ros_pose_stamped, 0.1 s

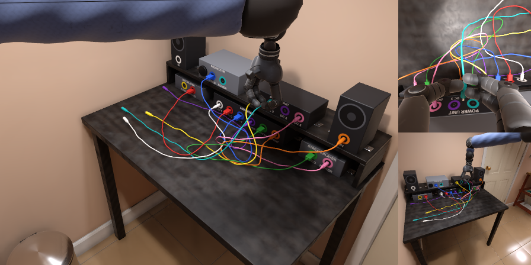R 490 -971 192, 4 -1 -100, 88 48 3, 0, tips 0 -13 159, 15 5 161, -15 11 161. Base. Camera -411 -650 775, 80 -10 -60, -12 -99 1
pose: {position: {x: 0.4897, y: -0.9706, z: 0.1918}, orientation: {x: 0.510, y: 0.860, z: 0.004, w: 0.019}}
gripper: {position: 0.0000}
thumb: {thumb_x: 0.0000, thumb_y: -0.0133, thumb_z: 0.1593}
index: {index_x: 0.0152, index_y: 0.0054, index_z: 0.1608}
middle: {middle_x: -0.0152, middle_y: 0.0113, middle_z: 0.1607}
base: {forward: 0.0000, left: 0.0000, turn_left: 0.000}

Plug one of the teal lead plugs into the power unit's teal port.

pose: {position: {x: 0.5136, y: -0.9744, z: 0.1747}, orientation: {x: 0.458, y: 0.888, z: 0.003, w: 0.022}}
thumb: {thumb_x: 0.0000, thumb_y: 0.0115, thumb_z: 0.1412}
index: {index_x: 0.0152, index_y: -0.0146, index_z: 0.1465}
middle: {middle_x: -0.0152, middle_y: -0.0098, middle_z: 0.1477}
